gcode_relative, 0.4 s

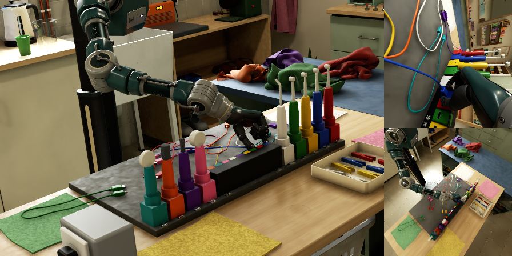R 689 -360 63, 56 -24 -80, 42 91 2, 13, tips 15 27 125, 15 67 126, 7 43 69, -10 39 63, -22 39 58. Base. Camera 1229 -1848 710, -42 84 -34, 90 42 -8

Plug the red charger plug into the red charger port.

G91 G1 X-5.5 Y2.1 Z10.9 A0.0 B0.0 C0.0 S12.9
M100 (middle) 0.1 -0.2 3.0
M100 (ring) 0.1 0.7 2.1
M100 (little) 0.7 -0.3 1.2
M100 (base) -0.3 0.1 0.0
